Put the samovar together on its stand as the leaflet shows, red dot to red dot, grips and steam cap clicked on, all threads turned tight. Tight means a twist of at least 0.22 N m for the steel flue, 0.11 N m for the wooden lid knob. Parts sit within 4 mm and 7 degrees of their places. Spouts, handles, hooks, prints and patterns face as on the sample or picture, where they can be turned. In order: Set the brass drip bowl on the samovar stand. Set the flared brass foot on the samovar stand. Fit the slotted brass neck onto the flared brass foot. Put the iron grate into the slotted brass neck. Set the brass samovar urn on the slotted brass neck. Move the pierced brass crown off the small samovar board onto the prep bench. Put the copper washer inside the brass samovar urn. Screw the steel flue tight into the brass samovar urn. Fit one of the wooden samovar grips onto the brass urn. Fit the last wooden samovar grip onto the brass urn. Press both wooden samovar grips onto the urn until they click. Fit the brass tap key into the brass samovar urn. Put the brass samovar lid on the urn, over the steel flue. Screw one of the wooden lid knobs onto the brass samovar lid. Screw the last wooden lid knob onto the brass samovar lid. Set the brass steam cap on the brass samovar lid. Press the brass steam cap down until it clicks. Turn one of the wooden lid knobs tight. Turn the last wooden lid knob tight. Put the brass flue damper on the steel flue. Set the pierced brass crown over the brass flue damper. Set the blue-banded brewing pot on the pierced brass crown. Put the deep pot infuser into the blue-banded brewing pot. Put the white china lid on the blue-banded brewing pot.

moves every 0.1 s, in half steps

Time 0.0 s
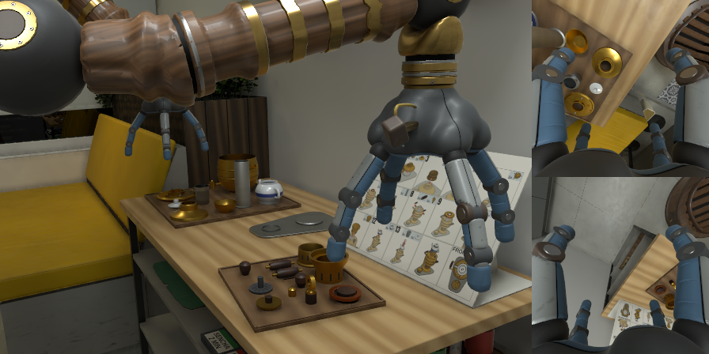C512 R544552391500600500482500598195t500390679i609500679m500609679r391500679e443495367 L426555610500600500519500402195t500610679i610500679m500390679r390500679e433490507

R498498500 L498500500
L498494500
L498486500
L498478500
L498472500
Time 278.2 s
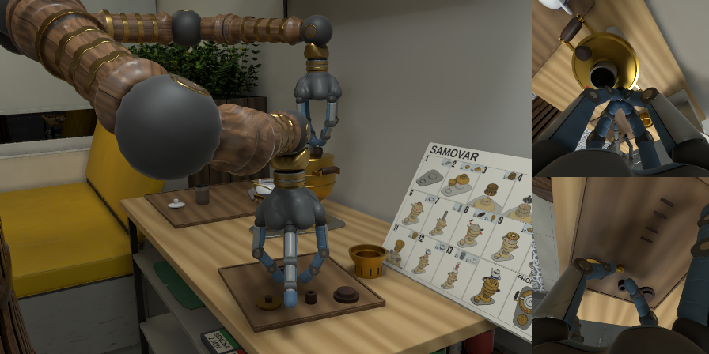C512 R509599476500600500600500493027t500476679i646500657m500523678r354500657e471514379 L534549582500600500580500560007t500513679i513500679m500487679r487500679e441470631

Re499506502 L499498502500406500500
L497498503500406500500e506498492
L496500501500406500500
L498496500500406500500e506500492
L496498501500406500500
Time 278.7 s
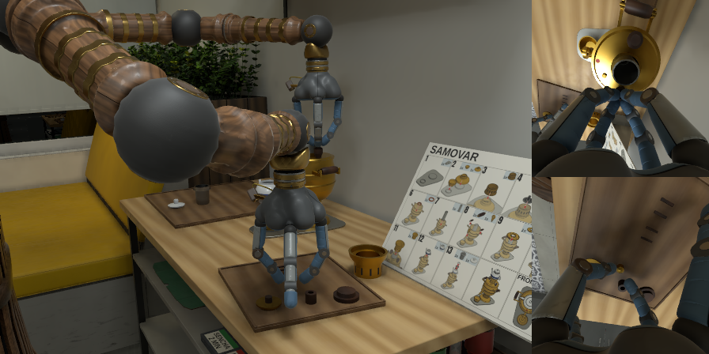C512 R509599476500600500600500493027t500476679i646500657m500523678r354500657e471514379 L534549583500600500501500600007t500513679i513500679m500487679r487500679e441469631

Re505500505 L496498501500406500500e504500493
L496500501500406500500
L498498500500406500500e504498493
L496498501500406500500
L496498501500406500500e506500492
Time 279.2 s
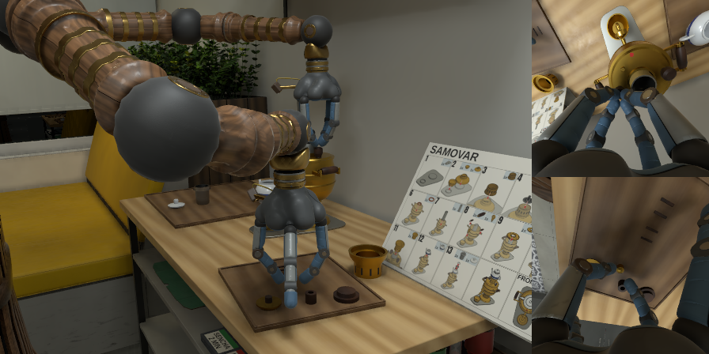C512 R509599476500600500600500493027t500476679i646500657m500523678r354500657e471514379 L534549583500600500422500562007t500513679i513500679m500487679r487500679e441468631

L496498501500406500500
L496498501500406500500e504496493
L496500501500406500500
L498498500500406500500
L498496500500406498500e503496495
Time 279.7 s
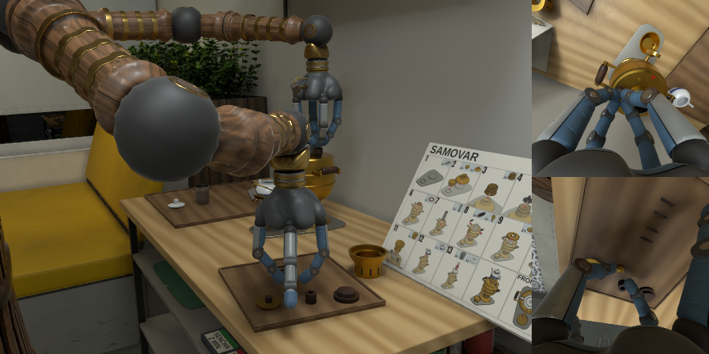C512 R509599476500600500600500493027t500476679i646500657m500523678r354500657e471514379 L534549583500600500403500476007t500513679i513500679m500487679r487500679e442467631

L496498501500406498500
L496498501500406500500e504498493
L496498501498406500500
L498496500500406500500e503496493
L496500501500406500500
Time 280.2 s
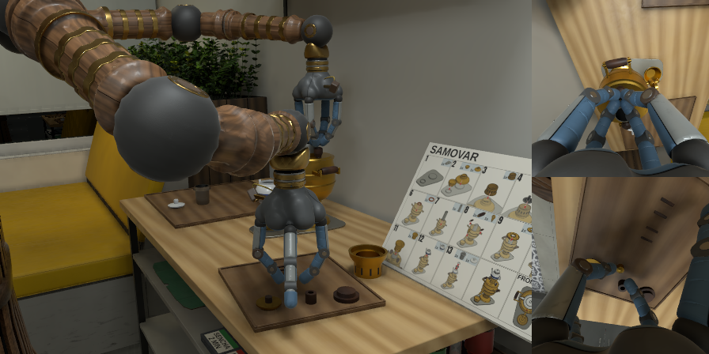C512 R509599476500600500600500493027t500476679i646500657m500523678r354500657e471514379 L534549583500600500460500409007t500513679i513500679m500487679r487500679e442465631

L496498501500406500500e506498492
L496498501500406500500
L496498501500406498500e505498495
L496500501500406498500
L498500500500436500500
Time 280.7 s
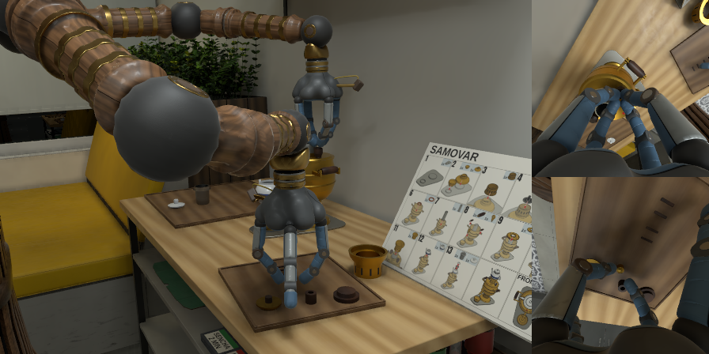C512 R509599476500600500600500493027t500476679i646500657m500523678r354500657e471514380 L534549583500600500548500412007t500513679i513500679m500487679r487500679e442464631

L498506500500510500500e504506493
L496514501500572500500e506512492
L496508501500592500500e503512495
L496504501500594498500e503512497
L499504502500596498500
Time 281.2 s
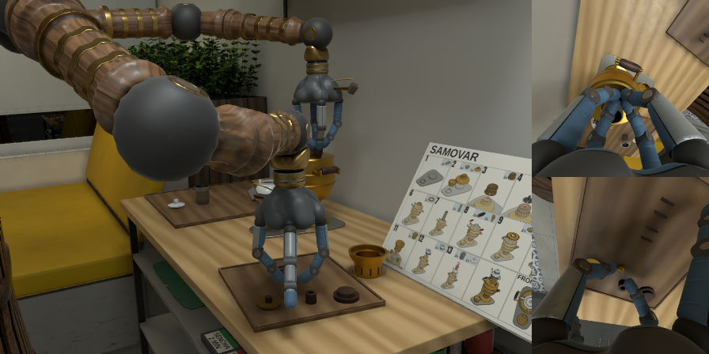C512 R509599475500600500600500493027t500476679i646500657m500523678r354500657e471514379 L534550582500600500497500400007t500513679i513500679m500487679r487501679e442465631

L499504502500596500500e503514495
L497504503500594500500
L496504501500594500500r501498499e503508495
L496504501500596500500t500499499
L496504501500596500500r501498499
